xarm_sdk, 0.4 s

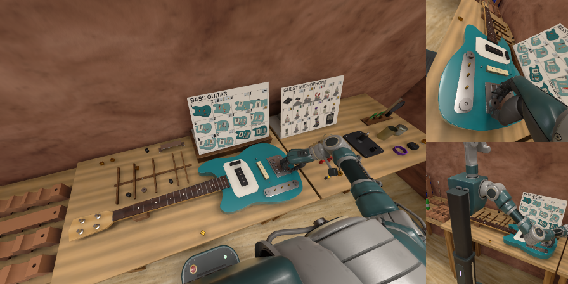R 357 -485 78, 0 1 -100, 50 87 0, 17, tips 15 31 124, 23 64 125, 6 63 125, -11 43 56, -22 42 51. Base. Head -17 53. Camera 122 -28 770, 58 -18 -80, -30 -95 0
arm.set_servo_cartesian([356.7, -484.7, 78.3, 179.9, -0.4, 150.2])
arm.set_gripper_position(152)
arm.move_thumb(14.9, 31.3, 124.2)
arm.move_index(23.4, 63.7, 125.2)
arm.move_middle(5.9, 63.4, 124.6)
arm.move_ring(-10.6, 42.8, 55.6)
arm.move_little(-21.8, 41.6, 50.6)
base.move(0.0, 0.0, 0.0)
head.move(-17.3, 52.8)

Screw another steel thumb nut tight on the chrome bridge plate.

arm.set_servo_cartesian([355.9, -483.0, 76.2, 179.6, -0.2, 122.7])
arm.set_gripper_position(20)
arm.move_thumb(16.5, 46.1, 120.2)
arm.move_index(22.0, 55.6, 123.3)
arm.move_middle(5.9, 58.8, 122.8)
arm.move_ring(-10.8, 43.1, 55.2)
arm.move_little(-21.4, 41.5, 50.6)
head.move(-17.4, 52.8)
